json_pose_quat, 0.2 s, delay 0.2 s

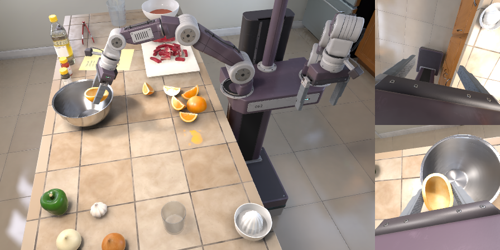R 42 -791 180, 8 -49 -87, -99 -14 -1, 68. L 403 -53 318, 0 0 -100, 0 -100 0, 110. Camera 1035 -604 963, -69 13 -72, 20 98 0
{"right": {"position": [0.042, -0.791, 0.180], "rotation": [0.168, 0.730, -0.633, 0.198], "gripper": 0.068}, "left": {"position": [0.403, -0.053, 0.318], "rotation": [0.000, -1.000, 0.000, 0.000], "gripper": 0.110}}

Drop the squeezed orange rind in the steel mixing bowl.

{"right": {"position": [-0.022, -0.840, 0.148], "rotation": [0.214, 0.652, -0.699, 0.199]}, "left": {"position": [0.403, -0.054, 0.318]}}
